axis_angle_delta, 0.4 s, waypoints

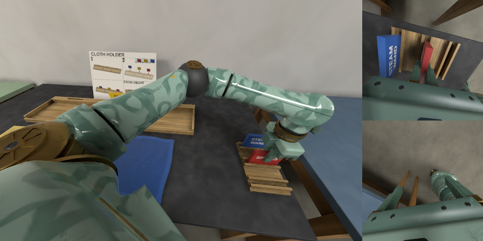R 265 -491 178, -1 0 -100, -100 -2 1, 110. L 537 1 67, 0 -1 -100, -78 -62 0, 11. Base. Head 45 43. Camera 160 58 456, 52 51 -68, 70 -71 0

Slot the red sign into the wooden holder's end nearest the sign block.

right position: 0.0 0.0 0.0
left position: -1.4 1.7 4.4; gripper: 0.0
base: 0.0 0.0 0.0
head: -0.2 0.0
